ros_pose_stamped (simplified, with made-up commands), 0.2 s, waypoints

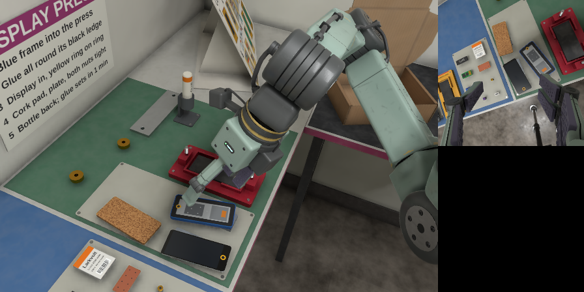R 530 205 198, 32 17 -93, -7 -98 -20, 88. Base. Camera 283 516 661, 45 -57 -69, -75 -66 6
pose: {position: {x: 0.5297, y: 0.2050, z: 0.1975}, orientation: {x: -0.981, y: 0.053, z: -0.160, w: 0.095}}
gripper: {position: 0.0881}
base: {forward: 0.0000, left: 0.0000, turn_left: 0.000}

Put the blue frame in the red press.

pose: {position: {x: 0.5665, y: 0.1817, z: 0.1695}, orientation: {x: -0.966, y: -0.095, z: -0.218, w: 0.098}}
gripper: {position: 0.0721}
